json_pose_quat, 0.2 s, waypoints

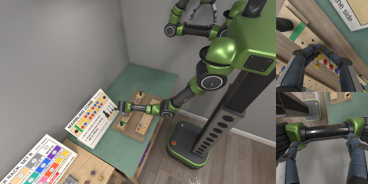R 260 -219 1526, 0 0 -100, 100 0 0, 126, tips 0 -75 146, 12 74 147, -12 74 147. L 610 344 855, 0 0 -100, 72 -70 0, 1, tips 0 10 145, 12 -8 147, -12 -9 146. Base. Camera 77 759 1898, 42 -50 -76, -83 -55 -9
{"right": {"position": [0.260, -0.219, 1.526], "rotation": [0.000, -0.707, -0.707, 0.001], "gripper": 0.126, "thumb": [0.000, -0.075, 0.146], "index": [0.012, 0.074, 0.147], "middle": [-0.012, 0.074, 0.147]}, "left": {"position": [0.610, 0.344, 0.855], "rotation": [0.001, -0.921, -0.390, 0.002], "gripper": 0.001, "thumb": [0.000, 0.010, 0.145], "index": [0.012, -0.008, 0.147], "middle": [-0.012, -0.009, 0.146]}, "base": [0.000, 0.000, 0.000]}

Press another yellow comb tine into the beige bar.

{"left": {"position": [0.610, 0.343, 0.848], "gripper": 0.000, "thumb": [0.000, 0.006, 0.144], "index": [0.012, -0.005, 0.145], "middle": [-0.012, -0.006, 0.145]}}
